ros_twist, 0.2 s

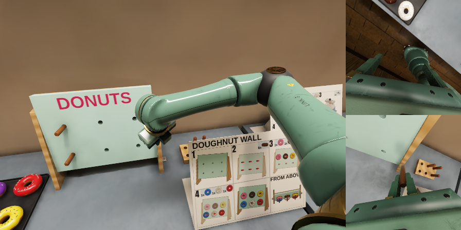R 496 -239 221, 39 -23 -89, 13 -94 30, 15. L 338 310 320, 0 0 -100, 0 -100 0, 110. Base. Head -34 36. Camera 126 -49 628, 67 -45 -59, -56 -83 0

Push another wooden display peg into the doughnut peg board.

right_twist: {linear: {x: 0.054, y: 0.209, z: -0.060}, angular: {x: -0.39, y: -0.55, z: 0.11}}
right_gripper: {position: 0.000}
left_twist: {linear: {x: 0.000, y: 0.000, z: 0.000}, angular: {x: 0.00, y: 0.00, z: 0.00}}
left_gripper: {position: 0.110}
cmd_vel: {linear: {x: 0.000, y: 0.000}, angular: {z: 0.00}}
head: {pan: 0.00, tilt: 0.00}
